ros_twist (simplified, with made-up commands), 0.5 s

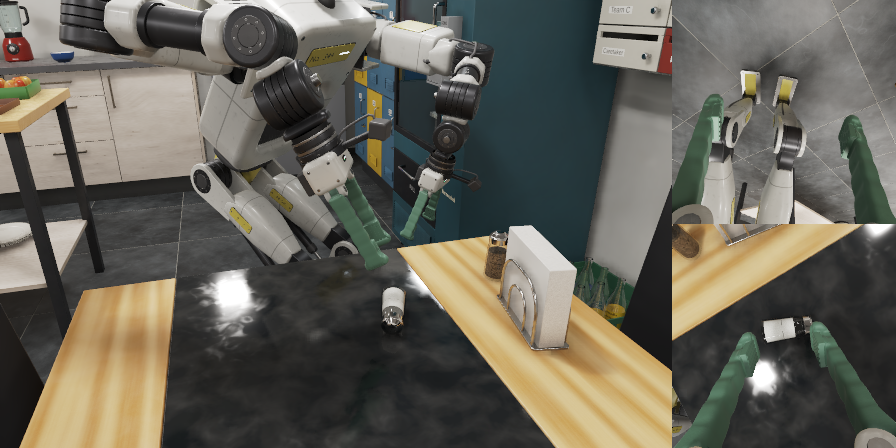R 604 -571 887, 43 19 -88, 40 -92 0, 56. L 458 -53 694, -29 0 -96, 0 -100 1, 124. Camera 921 -1183 1222, -49 78 -40, 85 52 -3

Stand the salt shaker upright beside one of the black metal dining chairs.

right_twist: {linear: {x: 0.022, y: -0.019, z: -0.006}, angular: {x: 0.00, y: 0.01, z: 0.69}}
right_gripper: {position: 0.056}
left_twist: {linear: {x: 0.000, y: 0.000, z: 0.000}, angular: {x: 0.00, y: 0.00, z: 0.00}}
left_gripper: {position: 0.124}
